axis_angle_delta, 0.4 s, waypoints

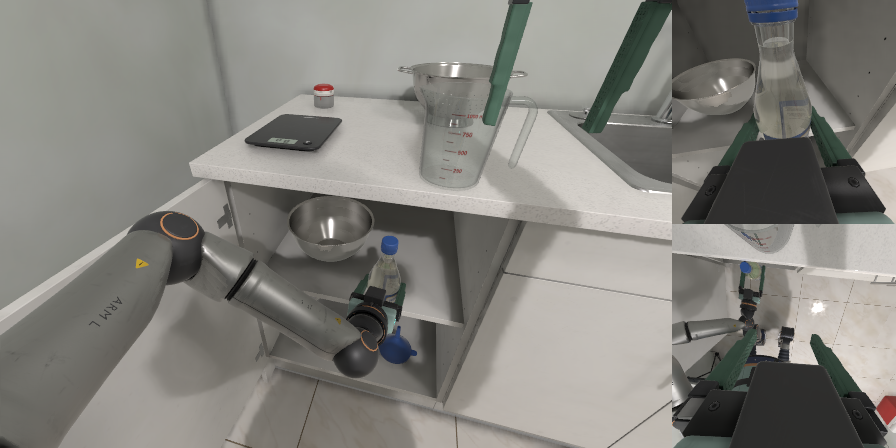R 465 -94 1068, 0 0 -100, 0 -100 0, 80. L 585 38 676, 94 -9 -33, -10 -100 0, 64. Camera 126 23 1149, 79 21 -58, 26 -97 0

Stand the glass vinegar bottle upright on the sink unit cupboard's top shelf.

right position: 0.0 0.0 0.0
left position: 10.6 -1.5 -1.3; rotation: 0.03 -0.03 -1.00 6.0; gripper: 5.4
